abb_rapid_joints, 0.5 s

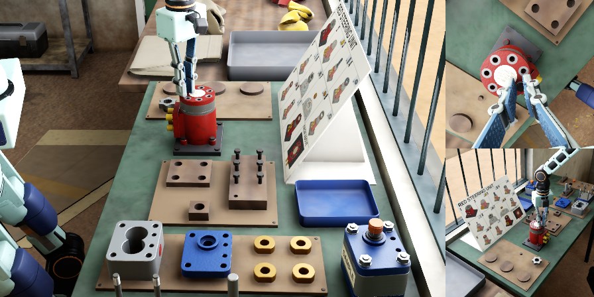R joints -22 25 -19 115 12 42 50, 459 53 969, -1 1 -100, -81 -58 0, 13. Torso joints 401. Base. Camera 314 -1095 1527, 16 83 -53, 98 -21 -2
MoveAbsJ [-22.4,25.3,-18.6,114.9,12.5,42.0,50.5], vmax, fine, tool0;
g_MoveTo 13.4;
Set_torso [401.4];
Set_base [0.0,0.0,0.0];

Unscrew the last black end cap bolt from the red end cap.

MoveAbsJ [-10.6,24.5,-3.5,114.2,2.6,41.6,-3.4], vmax, fine, tool0;
g_MoveTo 7.3;
Set_base [-0.1,0.1,0.0];
